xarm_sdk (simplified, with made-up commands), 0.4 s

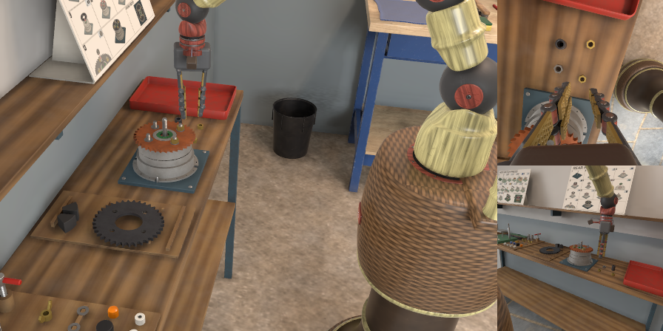R 652 -154 106, 0 0 -100, -97 -24 0, 30. Base. Camera 373 1166 800, 7 -84 -54, -99 -12 6
arm.set_servo_cartesian([652.0, -154.3, 105.9, -179.9, 0.0, -76.3])
arm.set_gripper_position(194)
base.move(0.0, 0.0, 0.0)

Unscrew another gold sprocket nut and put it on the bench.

arm.set_servo_cartesian([655.4, -89.8, 138.7, -180.1, 0.2, -116.9])
base.move(-0.1, 0.0, 0.0)
